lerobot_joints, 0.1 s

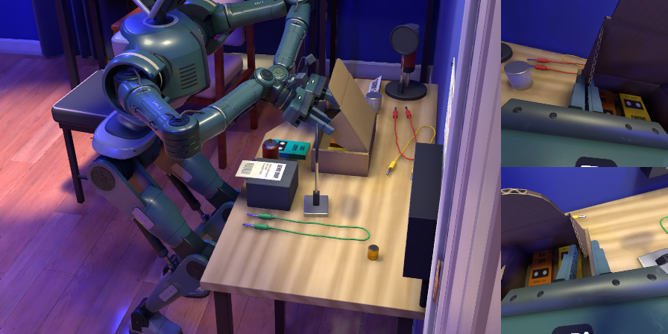R joints 91 46 -88 121 -143 74 77, 551 -134 940, 84 9 -53, 10 -99 0, 24. L joints 104 23 -119 118 -163 89 117, 547 83 906, 96 8 -26, 8 -100 -1, 2. Torso joints 256. Base. Camera 924 -1704 1848, -30 79 -54, 94 33 -4
{"right_j1.pos": 91.2, "right_j2.pos": 45.6, "right_j3.pos": -87.6, "right_j4.pos": 121.0, "right_j5.pos": -143.2, "right_j6.pos": 74.1, "right_j7.pos": 76.8, "right_grip.pos": 21, "left_j1.pos": 103.9, "left_j2.pos": 23.2, "left_j3.pos": -118.9, "left_j4.pos": 118.5, "left_j5.pos": -163.1, "left_j6.pos": 89.4, "left_j7.pos": 116.6, "left_grip.pos": 2, "t1.pos": 256.1, "forward.pos": 0.0, "left.pos": 0.0, "turn_left.pos": 0.0}

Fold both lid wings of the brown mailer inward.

{"right_j1.pos": 93.8, "right_j2.pos": 48.6, "right_j3.pos": -85.4, "right_j4.pos": 126.8, "right_j5.pos": -139.3, "right_j6.pos": 76.2, "right_j7.pos": 74.8, "right_grip.pos": 21, "left_j1.pos": 103.8, "left_j2.pos": 23.1, "left_j3.pos": -118.9, "left_j4.pos": 118.3, "left_j5.pos": -163.0, "left_j6.pos": 89.5, "left_j7.pos": 116.7, "left_grip.pos": 0, "t1.pos": 256.0, "forward.pos": -0.1, "left.pos": 0.0, "turn_left.pos": 0.0}
